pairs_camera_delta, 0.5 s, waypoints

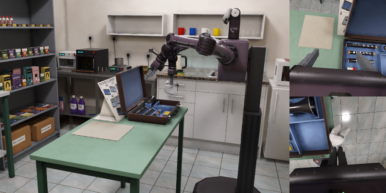R 222 -109 2462, -2 97 23, 31 -22 93, 4. L 26 -130 1908, -56 75 36, 31 -21 93, 104. Base. Camera 650, 2 -97 -23

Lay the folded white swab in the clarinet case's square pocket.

R: position x=-26 y=+98 z=-58 rotation rx=+9.2 ry=+1.0 rz=-2.9 grip=-1 | L: position x=-44 y=-54 z=+133 rotation rx=+1.5 ry=-1.1 rz=+4.4 | base forward=+0 left=+0 turn_left=+0.0
